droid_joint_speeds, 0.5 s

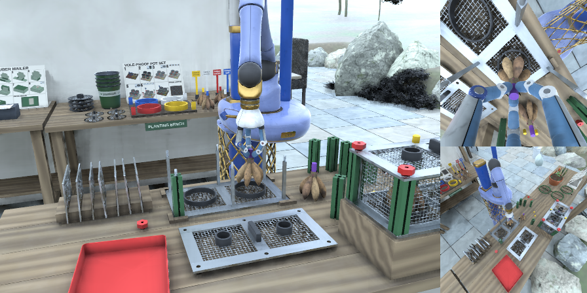R joints 34 28 8 117 -7 36 -131, 417 -185 148, -1 0 -100, -33 94 0, 8, tips 0 -11 144, 10 6 145, -12 7 145. Torso joints 583. Base. Camera 1543 -587 584, -91 24 -33, 27 96 -3

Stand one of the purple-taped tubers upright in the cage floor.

[-0.01, 0.14, -0.03, 0.01, -0.04, -0.15, 0.02, 0.85, 0.000, 0.000, 0.000, 0.000, 0.000, 0.000, 0.000, 0.000, 0.000, 0.000, 0.000, 0.000, 0.000]
